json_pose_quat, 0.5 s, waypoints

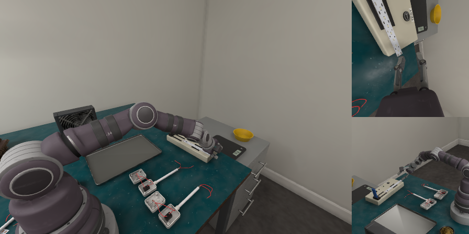R 476 -35 56, 70 7 -71, 71 7 70, 28. Camera 60 -270 419, 59 69 -43, 76 -65 0
{"arm": {"position": [0.476, -0.035, 0.056], "rotation": [0.254, 0.621, 0.685, 0.284], "gripper": 0.028}}

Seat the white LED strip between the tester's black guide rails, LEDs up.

{"arm": {"position": [0.477, -0.031, 0.057], "rotation": [0.262, 0.619, 0.682, 0.288]}}
